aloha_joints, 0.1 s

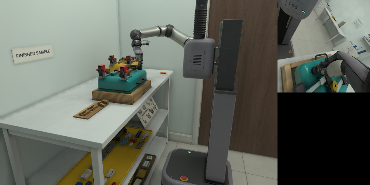R joints 119 37 70 102 -34 -68 -68, 398 10 925, 0 0 -100, -49 87 0, 0, tips 13 35 104, 21 42 105, 5 42 105, -9 35 51. Torso joints 638. Base. Camera -31 1214 1153, 33 -89 -31, -94 -34 -1
[2.079, 0.647, 1.226, 1.772, -0.585, -1.182, -1.194, 0.00, 0.013, 0.035, 0.104, 0.021, 0.042, 0.105, 0.005, 0.042, 0.105, -0.009, 0.035, 0.051, 0.638, 0.000, 0.000, 0.000]

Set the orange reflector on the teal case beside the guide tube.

[2.120, 0.707, 1.214, 1.802, -0.582, -1.185, -1.151, 0.53, 0.013, 0.005, 0.105, 0.022, 0.072, 0.107, 0.006, 0.070, 0.107, -0.008, 0.034, 0.055, 0.638, 0.000, 0.000, 0.000]
